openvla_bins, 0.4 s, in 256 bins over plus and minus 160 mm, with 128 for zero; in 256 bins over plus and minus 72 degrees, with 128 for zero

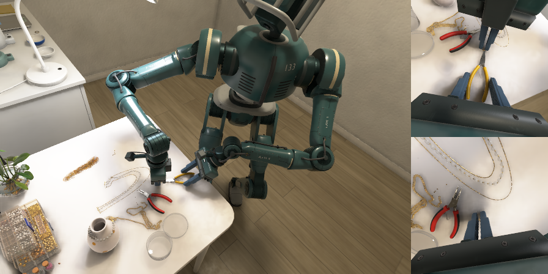R -171 157 872, -14 65 74, -20 -75 63, 6. L -72 146 897, -77 53 35, -22 -74 63, 45. Camera 784, 13 -66 -74

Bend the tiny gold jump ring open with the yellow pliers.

128 129 129 128 128 128 10 128 128 128 128 128 128 71
